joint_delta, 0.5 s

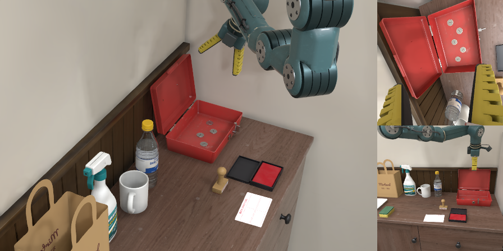R joints -40 -5 74 30 16 -84 41, 376 323 1091, 1 37 -93, -2 -93 -37, 92. Torso joints 541. Base. Camera -1184 -191 1995, 77 29 -57, 39 -92 5

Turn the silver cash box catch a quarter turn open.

R561470485521579551428500 B500500500
